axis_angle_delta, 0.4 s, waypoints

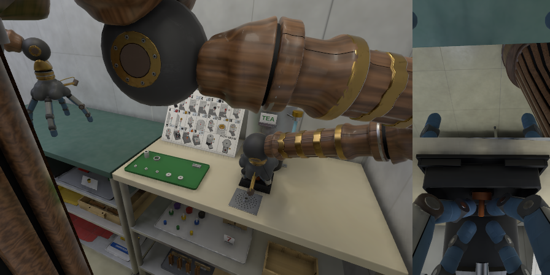R 559 -347 49, 67 0 -74, 52 71 47, 26, tips 0 -23 179, 23 0 179, 0 23 179, -23 0 179. L 354 474 189, 1 0 -100, 68 -74 0, 195, tips 0 110 179, 110 0 179, 0 -110 179, -110 0 179. Base. Camera -147 -403 548, 82 34 -46, 39 -92 2

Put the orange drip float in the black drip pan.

right position: 0.0 0.0 0.0; gripper: 1.1; thumb: 0.0 0.9 0.0; index: -1.0 0.0 0.0; middle: 0.0 -0.8 0.0; ring: 0.8 0.0 0.0
left position: 0.0 0.0 0.0
base: 0.0 0.0 0.0
